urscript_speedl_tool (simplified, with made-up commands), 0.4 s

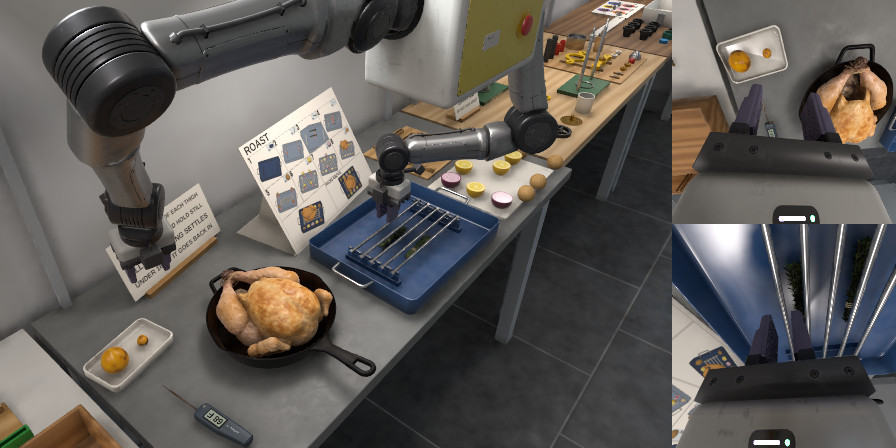R 129 801 1127, 0 100 0, 76 0 -65, 20. L -344 645 747, -18 95 25, 82 1 58, 50. Base. Camera 875, 0 60 80, 100 0 0

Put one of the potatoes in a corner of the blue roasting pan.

right: speedl(in_tool([0.178, 0.082, -0.050, 0.00, 0.00, -0.40]), a=5)
right: rq_move(92)
left: speedl(in_tool([0.000, 0.000, 0.000, 0.00, 0.00, 0.00]), a=5)
left: rq_move(120)
set_base([0.000, 0.000, 0.000])
